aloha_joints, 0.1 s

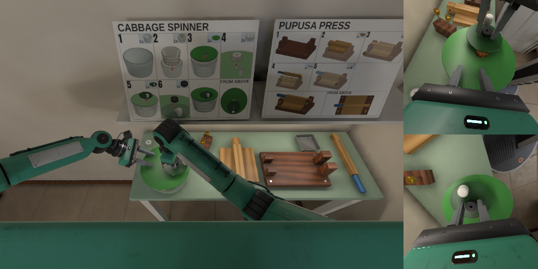R joints 26 -8 -50 87 15 -109 159, 470 111 1030, 2 0 -100, -97 25 -2, 32. L joints 43 58 -78 95 117 -42 -84, 494 223 1004, 2 -75 -67, -100 -2 0, 40. Torso joints 922. Base. Head 0 54. Camera 126 2 1703, 58 0 -81, 0 -100 0
[0.745, 1.010, -1.369, 1.651, 2.047, -0.733, -1.466, 0.36, 0.451, -0.143, -0.879, 1.524, 0.257, -1.896, 2.774, 0.29, 0.922, 0.000, 0.000, 0.000, -0.002, 0.950]

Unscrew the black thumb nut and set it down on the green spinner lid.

[0.745, 1.005, -1.377, 1.645, 2.035, -0.730, -1.459, 0.36, 0.453, -0.142, -0.880, 1.524, 0.261, -1.898, 2.768, 0.00, 0.922, 0.000, 0.000, 0.000, -0.003, 0.950]
